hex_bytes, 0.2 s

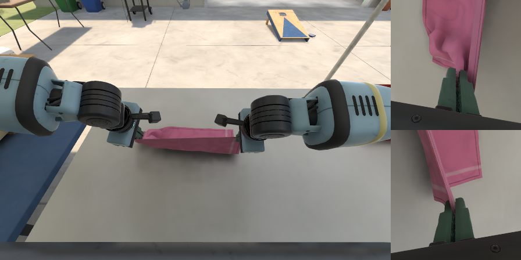R 145 401 303, 0 89 45, 0 -45 89, 2. L -181 392 309, 0 92 38, -15 38 -91, 3. Base. Head 0 50. Camera 530, 0 77 64, 100 0 0

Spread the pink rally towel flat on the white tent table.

8356D284E873805800FEF80192C86579381E883FAA800800800800800
